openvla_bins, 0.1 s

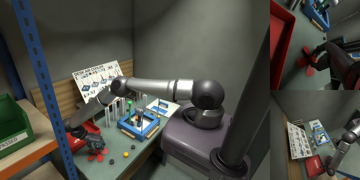R -224 355 849, 11 97 24, 89 -20 40, 21, tips 15 27 124, 24 63 126, 6 63 125, -10 40 62, -21 39 55. Base. Camera 735, 1 -89 -46

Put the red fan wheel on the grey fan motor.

130 124 126 128 128 128 15 128 128 128 128 128 128 128 128 128 128 128 127 128 128 128 128 128 128
